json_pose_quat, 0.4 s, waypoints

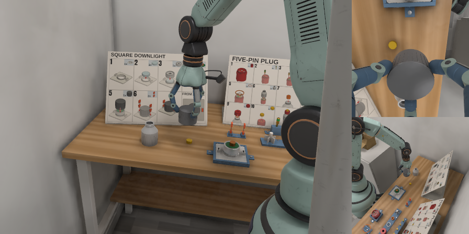R 351 -100 156, 1 0 -100, 5 100 0, 55, tips 0 -35 146, 31 18 146, -31 18 146. Base. Camera -69 547 497, 53 -73 -43, -79 -61 5
{"arm": {"position": [0.351, -0.100, 0.156], "rotation": [0.004, 0.027, 1.000, 0.001], "gripper": 0.055, "thumb": [0.000, -0.035, 0.146], "index": [0.031, 0.018, 0.146], "middle": [-0.031, 0.018, 0.146]}, "base": [0.000, 0.000, 0.000]}

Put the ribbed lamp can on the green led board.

{"arm": {"position": [0.261, -0.148, 0.155], "rotation": [0.000, -0.102, 0.995, -0.001], "gripper": 0.041, "thumb": [0.000, -0.023, 0.143], "index": [0.015, 0.009, 0.140], "middle": [-0.015, 0.007, 0.140]}}
